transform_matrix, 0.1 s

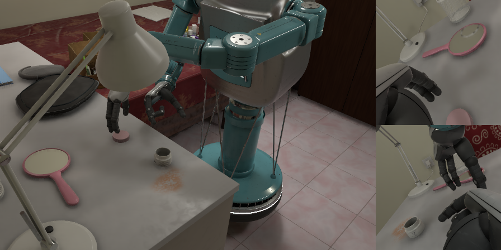R 548 92 52, 24 91 -35, 97 -26 0, 55, tips 15 -1 124, 15 95 125, 6 44 74. L 669 26 60, 0 0 -100, -85 -53 0, 75, tips 15 -1 124, 21 -92 125, 4 -92 125. Camera 1179 747 609, -62 -57 -54, -70 71 7
right matrix: 0.088 0.967 0.241 0.548 0.334 -0.256 0.907 0.092 0.938 0.000 -0.346 0.052; gripper: 0.055; thumb: 0.015 -0.001 0.124; index: 0.015 0.095 0.125; middle: 0.006 0.044 0.074
left matrix: 0.527 -0.850 0.000 0.669 -0.850 -0.527 -0.002 0.026 0.001 0.001 -1.000 0.060; gripper: 0.075; thumb: 0.015 -0.001 0.124; index: 0.021 -0.092 0.125; middle: 0.004 -0.092 0.125

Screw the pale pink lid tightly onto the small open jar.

right matrix: 0.089 0.967 0.240 0.548 0.335 -0.256 0.907 0.092 0.938 0.000 -0.346 0.052
left matrix: 0.527 -0.850 0.000 0.669 -0.850 -0.527 -0.002 0.026 0.002 0.001 -1.000 0.047; gripper: 0.065; thumb: 0.015 -0.008 0.124; index: 0.021 -0.087 0.125; middle: 0.004 -0.087 0.125
